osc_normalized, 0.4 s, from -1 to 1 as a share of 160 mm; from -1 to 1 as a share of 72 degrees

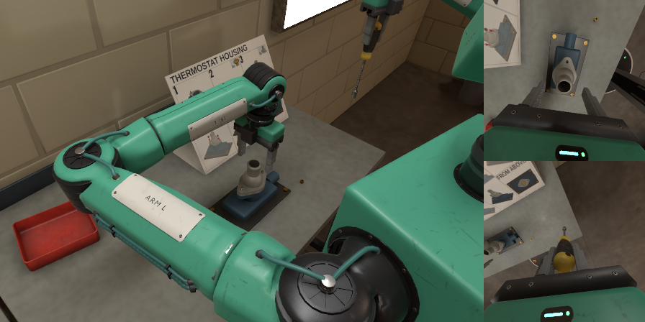R 538 -396 363, 0 0 -100, -1 -100 0, 33. L 478 21 163, 1 -1 -100, -97 -26 -1, 75. Base. Camera -11 444 738, 58 -46 -67, -57 -82 6

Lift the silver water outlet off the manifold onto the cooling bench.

[0.000, 0.000, 0.000, 0.000, 0.000, 0.000, 0.58, -0.001, 0.002, -0.297, 0.000, 0.000, 0.000, -0.36, 0.000, 0.000, 0.000]
